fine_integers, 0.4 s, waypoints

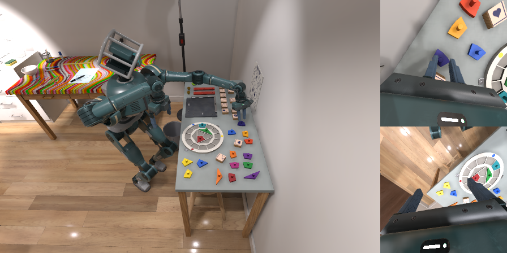R 398 -124 282, 0 0 -100, 0 100 0, 110. L 686 327 60, 27 -19 -94, -57 -82 0, 28. Base. Camera 953 -677 967, -41 59 -70, 85 53 -4
39798,-12357,28235,4,31412,5,11000,68592,32717,6012,28588,-8979,4876,2783,0,0,0

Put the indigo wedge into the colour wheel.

39782,-12346,28238,2,31416,5,11000,68992,33012,5306,28603,-8869,5084,2783,-22,-16,-2
